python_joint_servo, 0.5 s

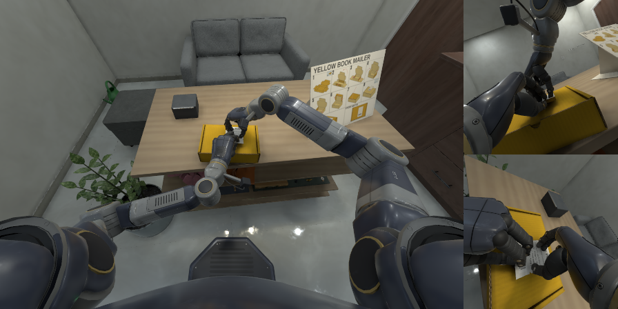R joints 28 72 -77 84 70 -61 1, 552 -16 82, 2 3 -100, 63 78 4, 37, tips 15 20 124, 24 73 125, 6 73 125, -10 40 66, -21 39 60. L joints 45 38 -111 111 131 59 -84, 491 -14 88, 71 -32 -62, -66 1 -76, 1, tips 14 -40 124, 23 -55 125, 7 -56 125, -10 -42 57, -22 -41 52. Torso joints 502. Base. Head 0 54. Camera 103 0 553, 58 0 -81, 0 -100 0
right.servo_j([0.496, 1.253, -1.347, 1.465, 1.216, -1.066, 0.012])
right.gripper.move(0.037)
right.move_thumb(0.015, 0.020, 0.124)
right.move_index(0.024, 0.073, 0.125)
right.move_middle(0.006, 0.073, 0.125)
right.move_ring(-0.010, 0.040, 0.066)
right.move_little(-0.021, 0.039, 0.060)
left.servo_j([0.783, 0.664, -1.936, 1.931, 2.278, 1.028, -1.471])
left.gripper.move(0.001)
left.move_thumb(0.014, -0.040, 0.124)
left.move_index(0.023, -0.055, 0.125)
left.move_middle(0.007, -0.056, 0.125)
left.move_ring(-0.010, -0.042, 0.057)
left.move_little(-0.022, -0.041, 0.052)
torso.move(0.502)
base.move(0.000, 0.000, 0.000)
head.move(0.000, 0.951)

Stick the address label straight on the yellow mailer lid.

right.servo_j([0.502, 1.230, -1.363, 1.462, 1.201, -1.046, 0.003])
right.gripper.move(0.038)
right.move_thumb(0.015, 0.021, 0.124)
right.move_middle(0.007, 0.073, 0.126)
right.move_ring(-0.010, 0.040, 0.067)
left.servo_j([0.792, 0.663, -1.948, 1.968, 2.286, 1.050, -1.496])
left.gripper.move(0.021)
left.move_thumb(0.016, -0.027, 0.124)
left.move_index(0.023, -0.064, 0.125)
left.move_middle(0.007, -0.064, 0.125)
left.move_ring(-0.010, -0.039, 0.061)
left.move_little(-0.022, -0.040, 0.055)
torso.move(0.501)
